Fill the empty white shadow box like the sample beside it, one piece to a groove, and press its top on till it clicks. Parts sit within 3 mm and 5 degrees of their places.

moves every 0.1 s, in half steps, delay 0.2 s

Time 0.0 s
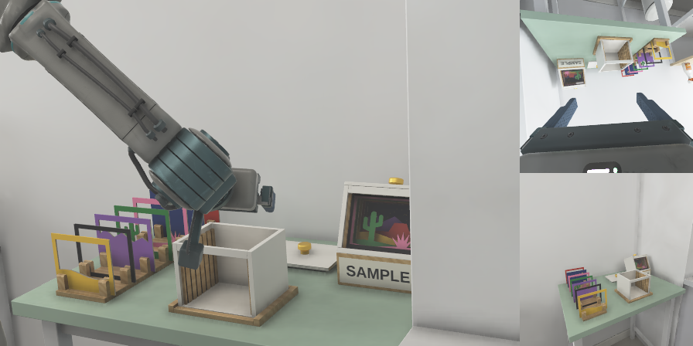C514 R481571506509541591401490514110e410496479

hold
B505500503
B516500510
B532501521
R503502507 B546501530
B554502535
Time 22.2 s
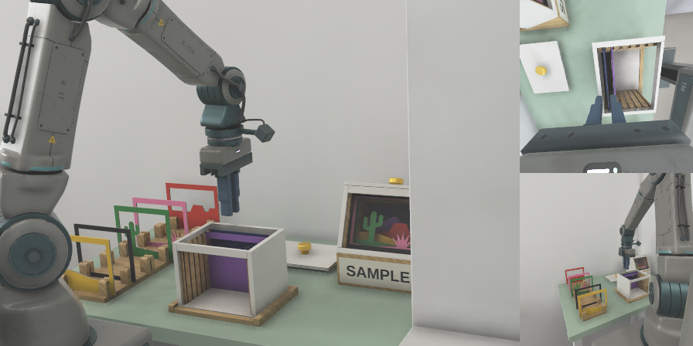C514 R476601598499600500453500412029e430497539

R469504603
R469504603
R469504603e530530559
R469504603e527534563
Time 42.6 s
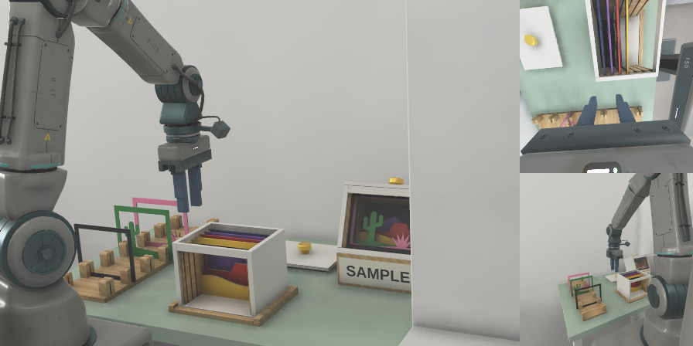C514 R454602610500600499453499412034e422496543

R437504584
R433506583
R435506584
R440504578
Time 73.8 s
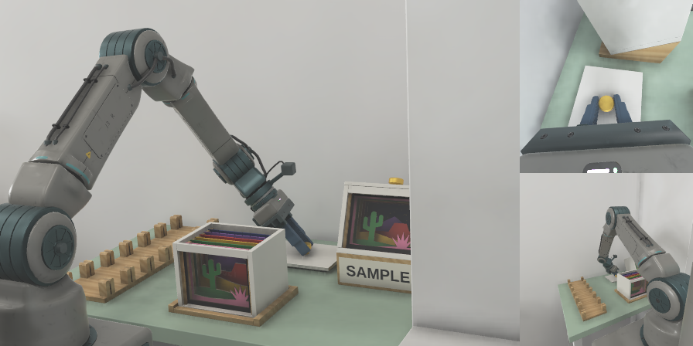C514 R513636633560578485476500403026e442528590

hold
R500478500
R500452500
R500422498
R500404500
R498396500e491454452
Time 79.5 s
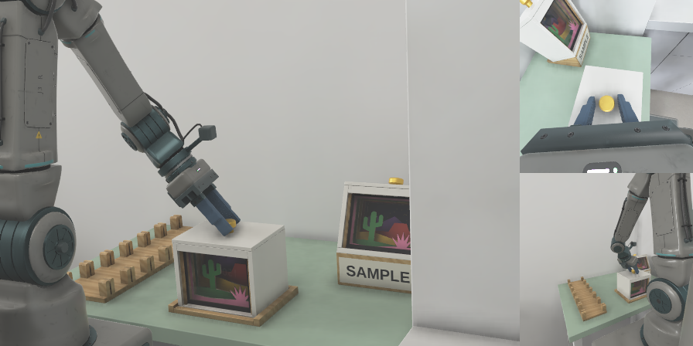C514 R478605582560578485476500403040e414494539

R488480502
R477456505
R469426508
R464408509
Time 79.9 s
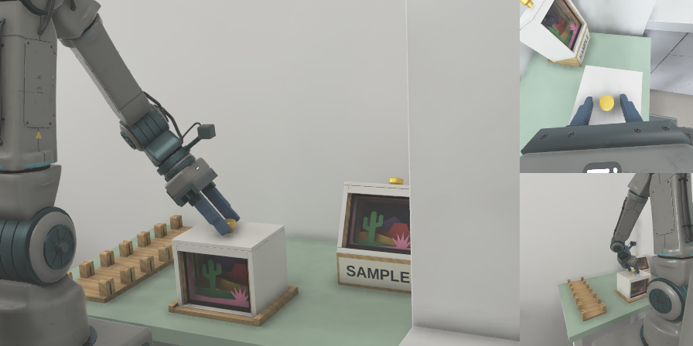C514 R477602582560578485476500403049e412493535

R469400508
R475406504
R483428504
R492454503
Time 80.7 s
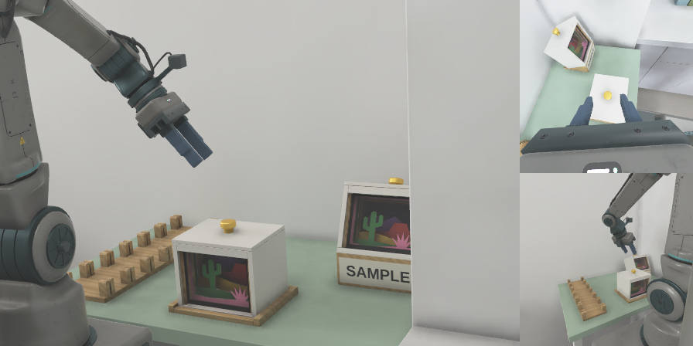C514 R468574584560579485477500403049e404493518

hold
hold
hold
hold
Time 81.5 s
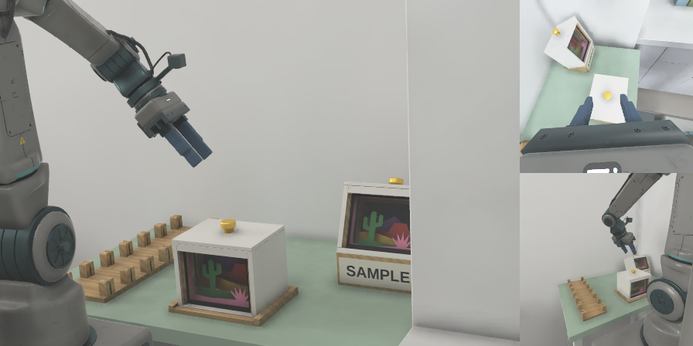C514 R468574584560579485477500403049e404493518

done
